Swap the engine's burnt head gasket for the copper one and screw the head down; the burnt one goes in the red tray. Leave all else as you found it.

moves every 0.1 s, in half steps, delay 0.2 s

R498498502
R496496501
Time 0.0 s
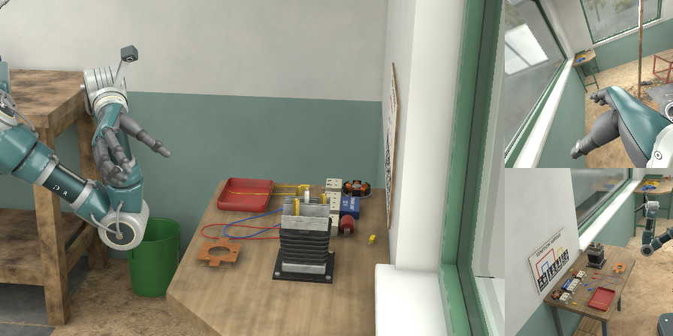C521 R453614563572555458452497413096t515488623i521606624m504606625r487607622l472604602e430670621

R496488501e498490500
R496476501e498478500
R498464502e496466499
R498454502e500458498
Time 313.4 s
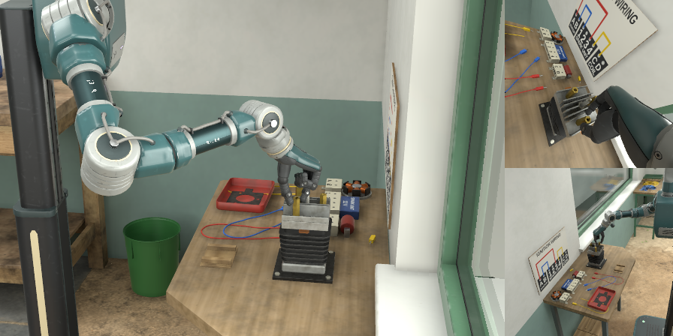C521 R522661629499600499574501567009t515530624i515564626m507543567r490540561l478540555e438611567

R500498500502398500500r500500502
R496500503502392502500m500500502r500500502l501500502
R496500503500386500500m500500502r500500502
R499498504500386500500m500500502r500500502l501500502
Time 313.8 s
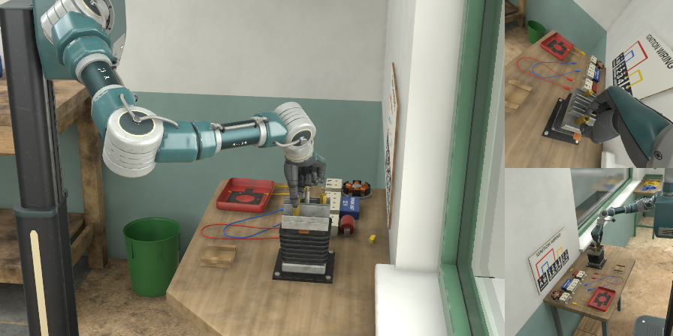C521 R523661629500600500513501599009t515530624i515564625m507543569r490540563l478540557e450607570

R497498505500402500500m500500502r500500502
R496498503500428500500m500500502
R496500501498460500500m499500502
Rm499500502
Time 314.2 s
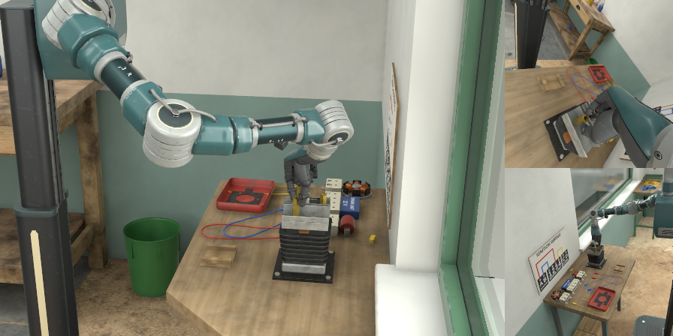C521 R523660629500600501448500585009t515530624i515564625m507543572r490540566l479540559e463606581

Rm500500502
hold
R498498502
R498498502500500500500
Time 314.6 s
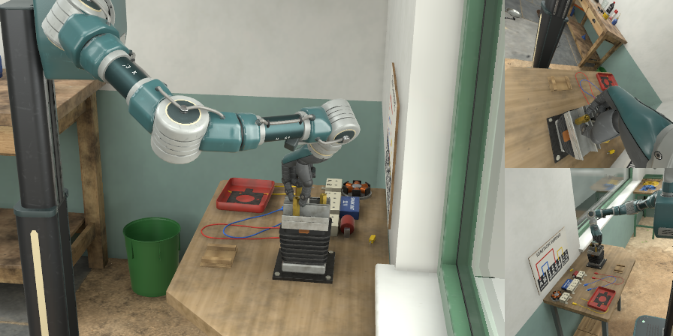C521 R523660629500600500442500582009t515530624i515564625m507543574r490540566l479540559e465606583

Rt500504500i500496500
R498500502500502500500
R498500502500504500500i500496500
R498500502500506500500t500503500i500496500
R498498500500520500500t500503500i500500501
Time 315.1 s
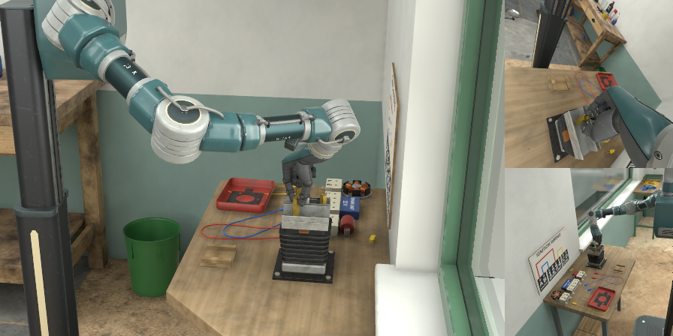C521 R523661629500600500443500582004t515533624i515561625m507543574r490540566l479540559e465606583

R498498500500542500500t501504499i501495498m500500499e473500472
R496500501500570500500t501510497i502488496m500500497r500500497l500500498
R496500501498598500500t502515495i503483493
R496498501498612500500m500500497r500500497l501500497
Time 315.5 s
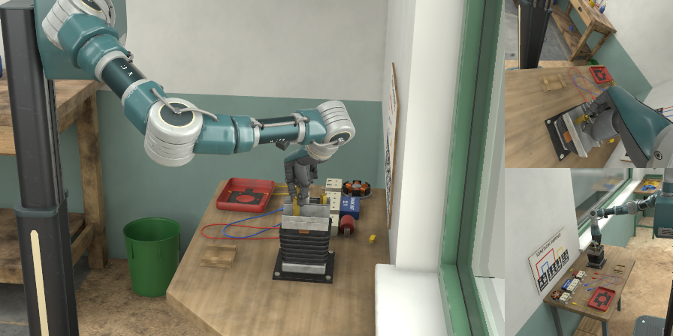C521 R523661629499600500477500597002t514535624i516559625m507543572r490540564l479540558e459606577

R496498501500610498500t504516495i503484494m500500497r500500497
R494498503502604498500m500500497l501501498
R494498503502600498500m500500497r500500497l500500498e441506473
R493498507500598500500e445542500
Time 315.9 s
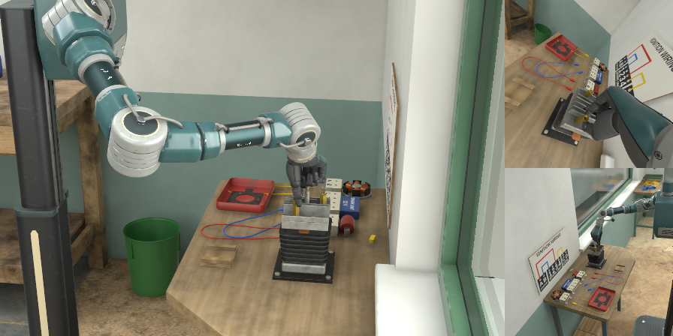C521 R523661628500600499543501590000t512536623i517557625m507543569r490540561l479540556e444606567

R493496507500600500500t507514495m500500497r500501497l500500498e445584535
R493498507500608500500e454598556
R493498505500616500500t509515495m500500497r500501498l500501498e474590569
R495498507500622498500
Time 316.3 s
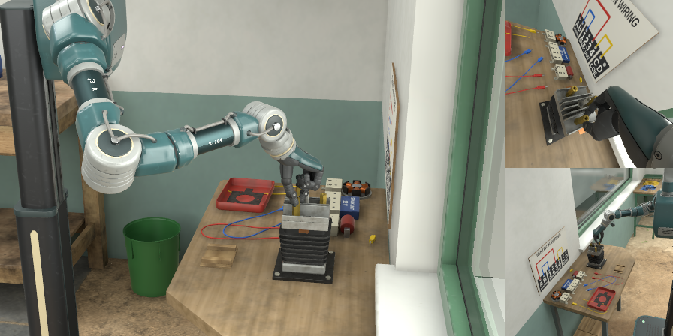C521 R523661628499600500591501540000t511537623i517557625m507543566r490541558l478540553e433619571

R495496509500624498500t510514495m500501498r500501498l500501498
R495496509500626500500
R497498509500626500500
R498498510498622500500i501486495m500501499r500502499e557536621
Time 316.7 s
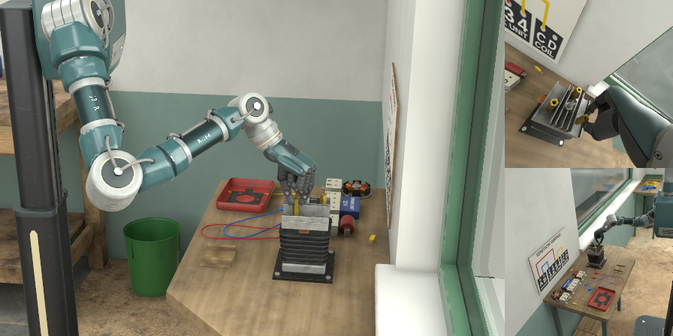C521 R522661628500600501590501457000t512536623i517557625m507544563r490542556l478541551e435635590

R500496510498602500500e551520605
R502496510498560500500t510515495e532510566
hold
hold
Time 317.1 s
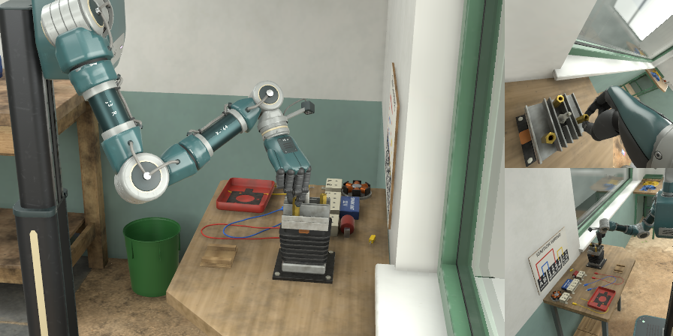C521 R521661629500600500543500410000t512537623i516558625m507545562r490543555l478541551e444641610

R503498506500500500500
R498500502
hold
R501498504
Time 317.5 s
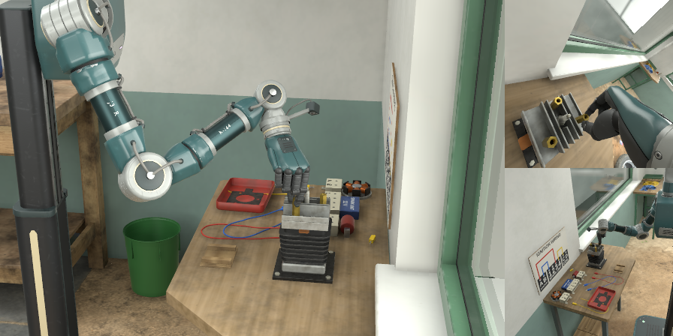C521 R521661628500600500541500409000t515536624i516557625m507545562r490543555l478541551e444641611

hold
R503498506500498500500t505511496i501490496
R505498507500492500500t502504499i501496499
R507496507500478500500t500499500i500501500
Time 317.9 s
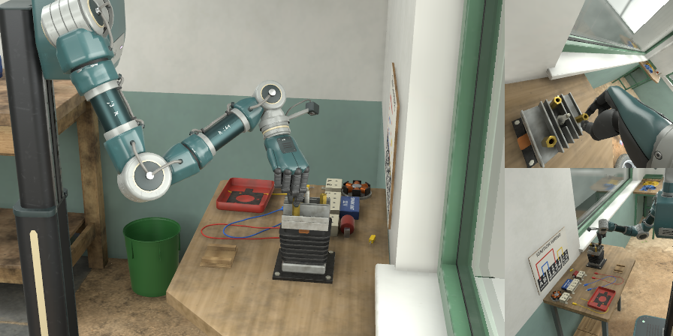C521 R521661628500600500542500409000t515536624i516557625m507545562r490543555l478541551e444641610

R507496507500438500500i500501500
R505498505500400500500t501499500i500501500e456478401
R498498502500378500500t502499499i500500499
R496498501500374498500t502498500i500503500
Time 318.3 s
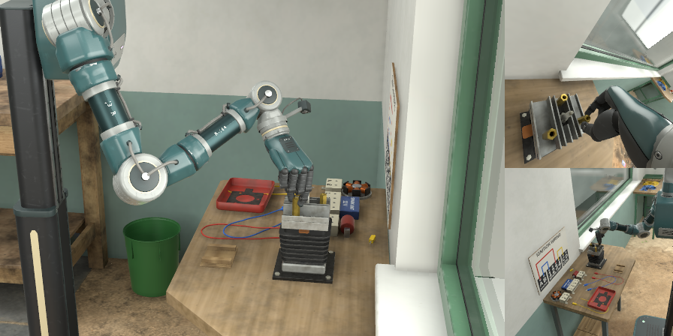C521 R523661629499600500573501432005t514533624i516560626m507545562r490543555l478541551e440639600

R498498500500372498500t501498500
R498498502500374500500t500498500
R500498502502382500500t500499500
R501498504502390500500t499500500m500500502r500499502l500499501
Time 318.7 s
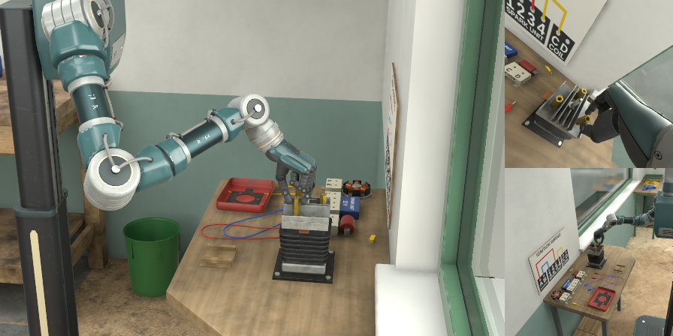C521 R522661629499600499599501514009t516531624i516563626m507545562r490543555l478541551e432626578

R500498502502394500500t499500500m500497504r500496504l501498505e534434458
R500498502502396500500i499501500m500499505r500499505l500499504e550432470
R500498500502398500500t500499500m500498505r500499503l500499503
R500498500502394500500m500499504r500500502l500500502
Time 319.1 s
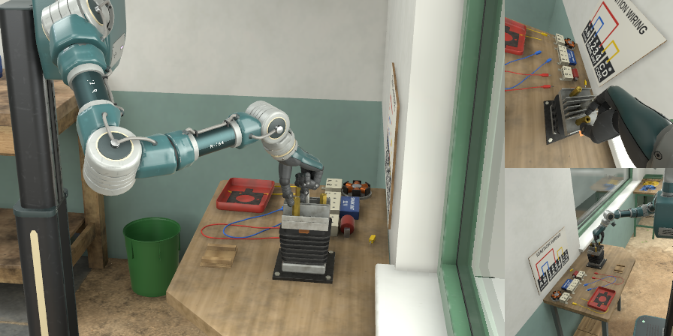C521 R523661629499600499555501583009t515530624i515564626m507543567r490541560l478540555e439613568

R499500504500386500500m500499504r500500502
R499498504500380500500r500500502l501500502
R497498505500378500500m499500502r500500502
R497498505500382502500m499500502r500500502l500500502
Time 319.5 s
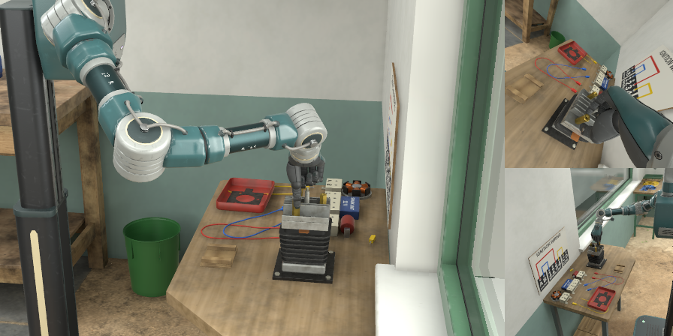C521 R523661629500600499489501599009t515529624i515564626m507542571r490541562l478539557e454610576

R496498503498392502500m500501502r500500502l500500502e579474565
R496498501498430502500r500500502
R496496501498470500500m500501501
Rm500501501r500499501
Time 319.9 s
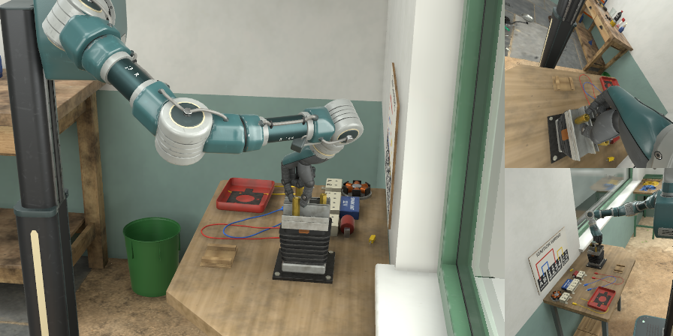C521 R523661629500600500426500567009t515530624i515564626m507543573r490541565l478539559e468606587

hold
hold
hold
R499500504
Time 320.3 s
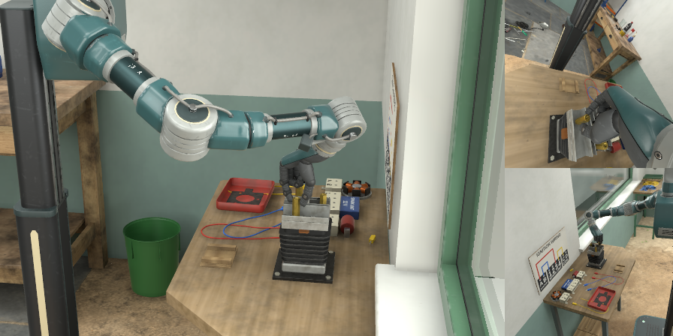C521 R522661629500600500425500566010t515530624i515564626m507543574r490540566l478539559e468606587

R498502502
R496502503
R496500503
hold
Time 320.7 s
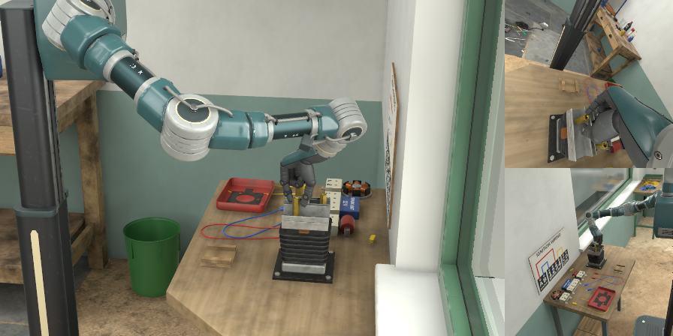C521 R523661629500600500425500566010t515530624i515564626m507543574r490540566l478539559e469607588

hold
R498498502500502500500t500504501i501494500
R498498500
R498498500500504500500t500504500i501494500
R498498500500510500500t500502499i500497499
R498498502500530500500t500507498i501491497m500500499r500500499l501500499
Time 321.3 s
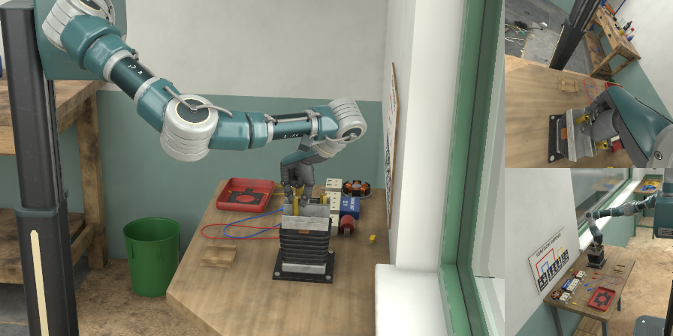C521 R522661629500600500426500567005t515533625i516561626m507543574r490540566l478539559e468607587

R498500502500554500500t501513495i502485494m500500497r500500497l501500497
R498500500500586498500t501516494i503483493
R498498500500610498500m500500497r500500497l500500497e421514433
R498498498500624500500t502516495i503484494m500500497r500500497l500500498
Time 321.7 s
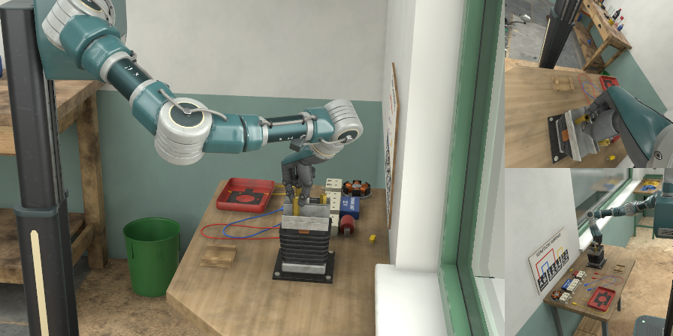C521 R523661629500600500447500585002t515535624i516559625m507544572r491540564l479539557e461609581

R498498500500626500500m500500497l500500498
R498498502500620498500m500500497r500500497l501501498
R497496505502612498500e424528481
R497496507502610498500i502483494m500500497r499501497l500501498e426574521
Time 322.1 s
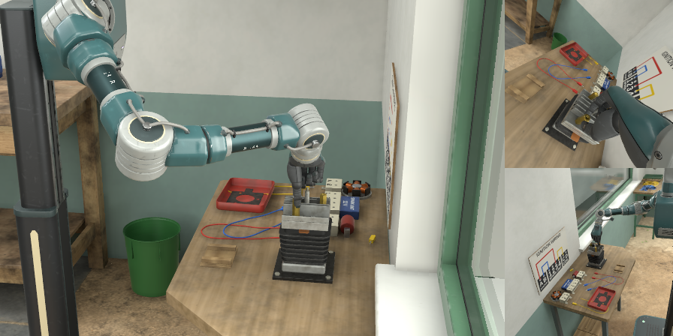C521 R523661628499600499539501592001t514535624i516559625m507544568r491540560l479540554e444610569

R497498505500612498500e436600554
R496498503500618498500t504516494m500500497l500501498
R496498503500624500500e478580578
R496498503500626500500i503484494m500501498r500501499l500501499
